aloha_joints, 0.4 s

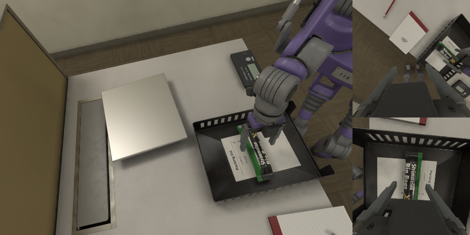R joints 11 23 129 10 77 -57, 459 -240 816, 12 12 -99, 70 -71 0, 80. L joints -20 21 89 -3 83 20, 495 -5 1015, 0 0 -100, 0 -100 0, 80. Torso joints 287. Camera 759 -262 1428, -36 -34 -87, -55 83 -10
[-0.344, 0.362, 1.557, -0.046, 1.442, 0.347, 1.00, 0.192, 0.400, 2.256, 0.171, 1.343, -1.000, 1.00, 0.287]

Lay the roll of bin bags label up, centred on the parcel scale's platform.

[-0.344, 0.362, 1.557, -0.046, 1.442, 0.347, 1.00, 0.183, 0.489, 2.352, 0.169, 1.342, -0.990, 0.77, 0.287]
